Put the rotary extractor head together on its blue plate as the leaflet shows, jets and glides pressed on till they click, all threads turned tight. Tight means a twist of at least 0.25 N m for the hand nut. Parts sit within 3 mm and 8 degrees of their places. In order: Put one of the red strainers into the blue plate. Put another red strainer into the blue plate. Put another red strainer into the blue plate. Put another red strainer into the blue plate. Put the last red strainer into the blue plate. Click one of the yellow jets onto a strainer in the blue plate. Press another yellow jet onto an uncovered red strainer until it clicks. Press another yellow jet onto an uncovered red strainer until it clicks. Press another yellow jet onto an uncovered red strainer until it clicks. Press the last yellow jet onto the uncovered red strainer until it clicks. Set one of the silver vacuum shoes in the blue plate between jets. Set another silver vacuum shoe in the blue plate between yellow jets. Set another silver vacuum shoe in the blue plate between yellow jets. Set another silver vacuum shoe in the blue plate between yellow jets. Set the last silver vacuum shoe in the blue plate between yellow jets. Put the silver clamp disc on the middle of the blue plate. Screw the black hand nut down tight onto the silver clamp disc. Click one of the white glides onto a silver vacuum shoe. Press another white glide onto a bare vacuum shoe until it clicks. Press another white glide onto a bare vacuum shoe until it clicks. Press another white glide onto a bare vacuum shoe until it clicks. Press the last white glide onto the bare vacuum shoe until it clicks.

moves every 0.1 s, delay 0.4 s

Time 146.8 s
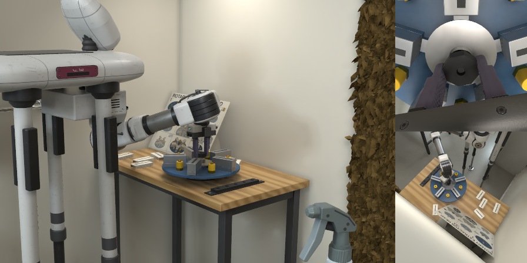C512 R508632761500600500591500542040e507566671

hold
hold
hold
hold
hold
R500500500500497500500
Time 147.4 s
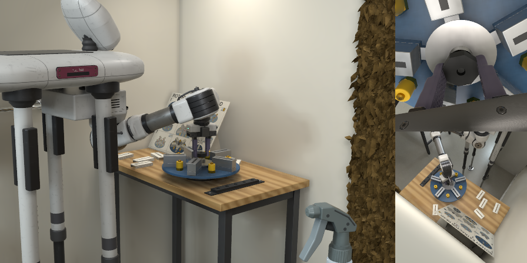C512 R507632761500600500593500537046e507565671

R500500500500483500500e504510499
R500500500500466500500
R501500500500452500500
R500500500500443500500
R500500500500439500500
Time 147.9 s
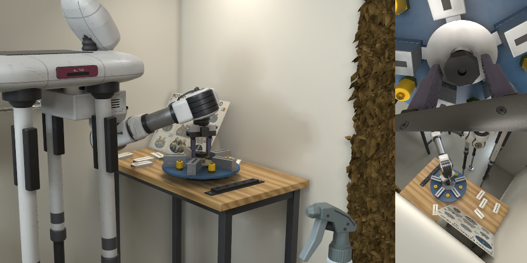C512 R507632761500600500589500546052e507567671

R500500500500439500500e507522502
R500500500500439500500
R500501500500438500500
R500500500500438500500
R501500500500439500500
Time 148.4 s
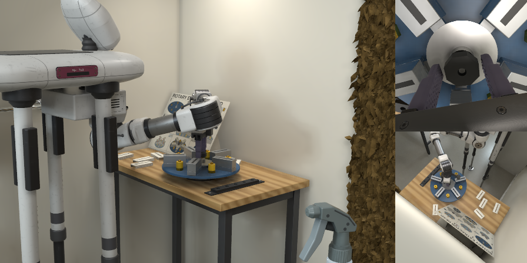C512 R507632761499600500510500599052e511577670

R500500500500439500500
R500500500500438499500
R500500500500438499500e500502501
R500500500500439500500e500500501
R500500500500439500500
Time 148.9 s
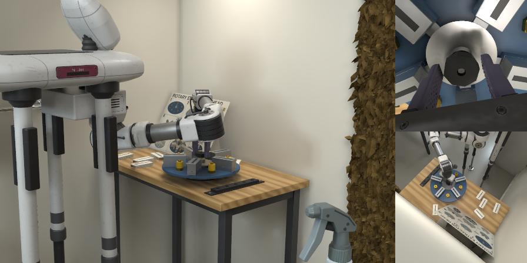C512 R507632761499600500415499553052e513585671

R500500500500438500500e501505501
R500501501500438500500e499496500
R500500500500439500500
R500499500500439500500
R500500500500438500500e499496500
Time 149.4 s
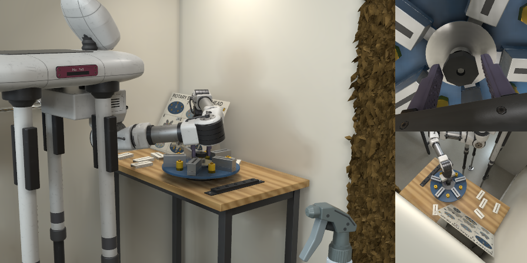C512 R507632761500600500415500447052e513588672

R500500500500438500500
R500500500500439500500
R500500500500439500500e500499501
R501500500500440500500e498490500
R500500500500446500500
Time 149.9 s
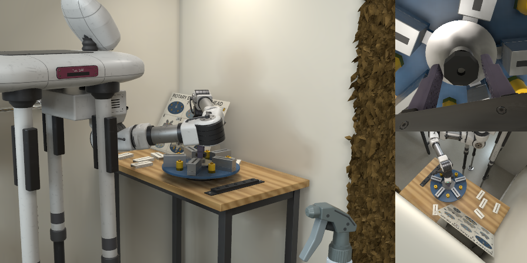C512 R507632761500600501510501400052e513587671

R499500500500456500500
R500500500500474499500
hold
hold
hold
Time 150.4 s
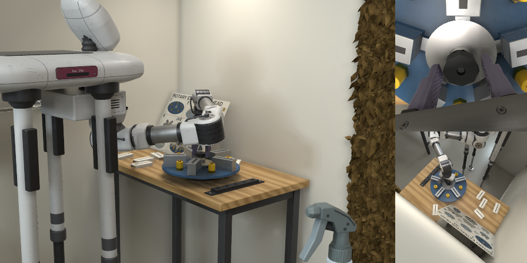C512 R507632761499600501588501453052e513588671

R500500500500500500460
R500500500500500500460
R500500500500500500460
hold
R500500500500500500460
R500500500500500500490
R500500500500503500490
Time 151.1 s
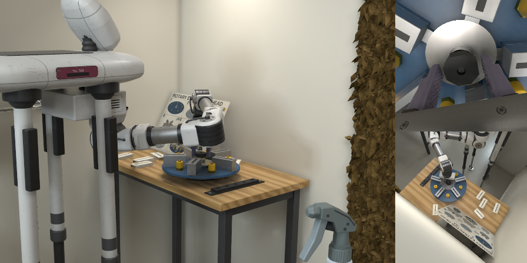C512 R507632761500600501592501461049e513588671

R500500500500516500490
R500500500500532501500
R500500500500547501500
R500500500500557500500
R500500500500561501500
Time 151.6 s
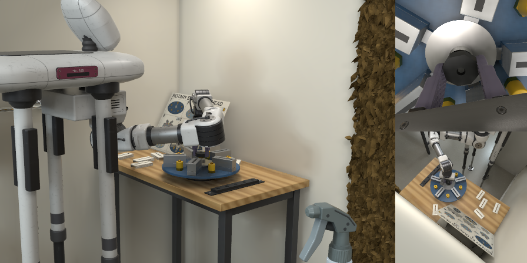C512 R507632761500600501588501453040e513588671

R500500500500561501500
R500501500500561500500
R500501500500562500500
R500501500500562500500
R500501499500562500500
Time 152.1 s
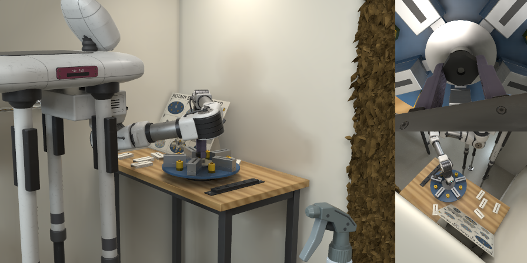C512 R507632761500600500510500400040e512580671

R500501499500562500500
R500501499500562500500e498494499
R500501499500561500500e500499499
R500501499500561500500e501502499
R499501499500561500500e500500499
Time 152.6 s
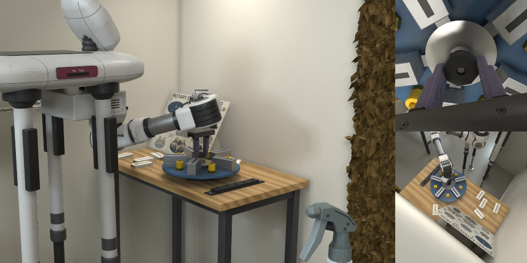C512 R508632761500600500415500448040e509571671

R499501499500562500500e499499499
R499501499500562500500e500502499
R499501499500561500500e499498499
R499501499500561500500e501503499
R499501499500562500500e499498500
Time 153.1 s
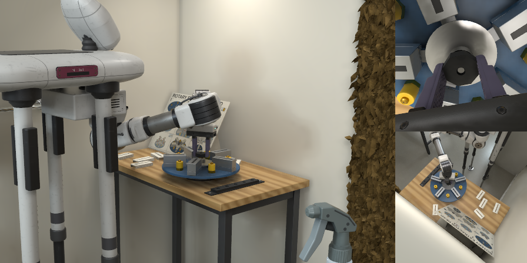C512 R508632761499600500415500553040e509570671

R499501499500562500500e501504500
R499501499499561500500e500500500
R499501500499561500500e501502500
R499501500500560500500e501503500
R499501500499553500500
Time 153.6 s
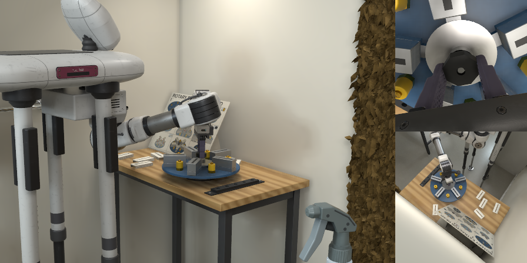C512 R508632761499600500510500599040e509570670

R499501500499543500500
R499501500500525500500
hold
hold
hold
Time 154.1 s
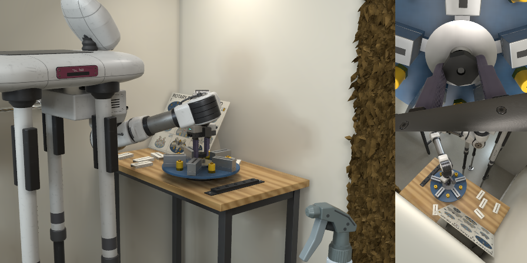C512 R508632761499600501588500547040e508568670

R500500500500500500500
hold
hold
hold
R500500500500500500512
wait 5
R500500500500493500500
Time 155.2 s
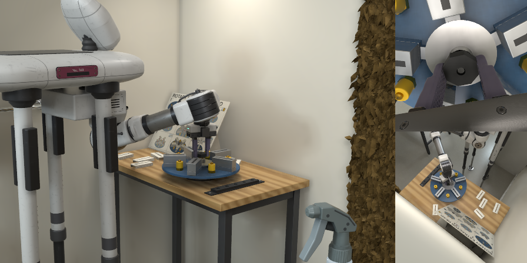C512 R508632761499600501592500539043e507567670

R499500500499478500500
R499501500499462500500
R500501500500449500500
R500500500500442500500
R500500500500439500500e507522501
